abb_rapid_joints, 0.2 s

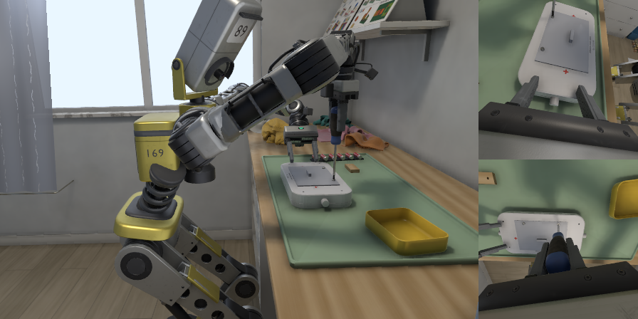R joints 125 21 -97 88 122 -97 52, 413 -58 207, 0 0 -100, 25 -97 0, 29. L joints 110 70 -115 120 135 -50 -61, 368 142 63, 0 -75 -66, -100 0 0, 70. Torso joints 232. Base. Camera 136 -999 383, 1 96 -27, 100 -2 -2
T_ROB_R: MoveAbsJ [124.9,21.4,-96.7,87.5,122.1,-97.5,52.1], vmax, fine, tool0;
T_ROB_R: g_MoveTo 29.3;
T_ROB_L: MoveAbsJ [110.5,70.5,-114.6,119.9,134.7,-50.2,-60.6], vmax, fine, tool0;
T_ROB_L: g_MoveTo 69.8;
Set_torso [232.0];
Set_base [0.0,0.0,0.0];

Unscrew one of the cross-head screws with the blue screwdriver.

T_ROB_R: MoveAbsJ [121.9,21.2,-92.9,86.8,120.0,-100.1,25.3], vmax, fine, tool0;
T_ROB_R: g_MoveTo 0.3;
T_ROB_L: MoveAbsJ [110.1,70.1,-115.2,120.0,133.6,-49.8,-60.4], vmax, fine, tool0;
Set_torso [231.2];
Set_base [-0.2,0.0,0.0];
